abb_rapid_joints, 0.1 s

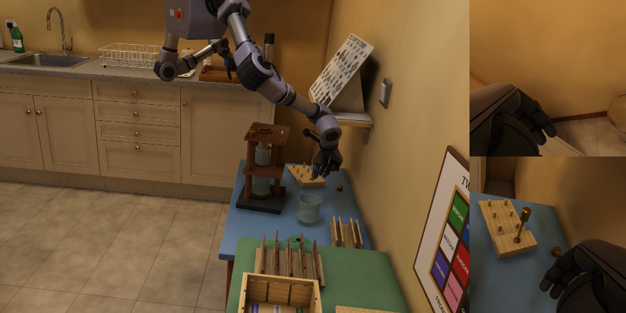R joints -25 55 84 84 -44 -39, 277 -546 141, -22 8 -97, 92 35 -18, 38, tips 15 20 125, 23 73 126, 5 73 125, -11 40 66, -27 38 60. L joints -20 3 139 0 -80 0, 346 284 320, 2 5 -100, -100 2 -2, 31, tips 15 -24 125, 23 -70 125, 5 -69 125, -11 -40 66, -27 -37 59. Torso joints 700. Base. Camera -669 -1572 792, 45 80 -40, 88 -47 5
T_ROB_R: MoveAbsJ [-24.8,55.2,84.1,83.9,-43.6,-38.9], vmax, fine, tool0;
T_ROB_R: g_MoveTo 38.1;
T_ROB_R: Set_thumb [14.6,20.1,124.6];
T_ROB_R: Set_index [22.9,73.4,125.6];
T_ROB_R: Set_middle [5.0,73.2,125.1];
T_ROB_R: Set_ring [-11.3,39.8,65.9];
T_ROB_R: Set_little [-27.1,37.9,59.8];
T_ROB_L: MoveAbsJ [-19.9,2.6,138.6,-0.3,-80.3,-0.5], vmax, fine, tool0;
T_ROB_L: g_MoveTo 30.6;
T_ROB_L: Set_thumb [15.0,-23.9,124.7];
T_ROB_L: Set_index [22.5,-69.7,125.4];
T_ROB_L: Set_middle [5.0,-69.3,124.8];
T_ROB_L: Set_ring [-11.3,-40.0,65.8];
T_ROB_L: Set_little [-27.0,-37.4,59.1];
Set_torso [700.1];
Set_base [0.0,0.0,0.0];

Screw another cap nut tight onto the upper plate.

T_ROB_R: MoveAbsJ [-24.2,53.2,81.5,89.4,-44.2,-54.4], vmax, fine, tool0;
T_ROB_R: g_MoveTo 38.0;
T_ROB_R: Set_thumb [14.2,20.1,124.2];
T_ROB_R: Set_index [22.6,73.4,125.6];
T_ROB_R: Set_ring [-11.4,39.8,65.9];
T_ROB_R: Set_little [-27.2,38.1,59.4];
T_ROB_L: MoveAbsJ [-19.9,2.6,138.6,-0.2,-80.3,-0.4], vmax, fine, tool0;
T_ROB_L: g_MoveTo 30.8;
T_ROB_L: Set_thumb [15.0,-23.8,124.7];
T_ROB_L: Set_index [22.6,-68.8,125.4];
T_ROB_L: Set_ring [-11.6,-40.6,65.4];
T_ROB_L: Set_little [-27.4,-37.2,58.4];
Set_base [-0.2,0.1,0.0];
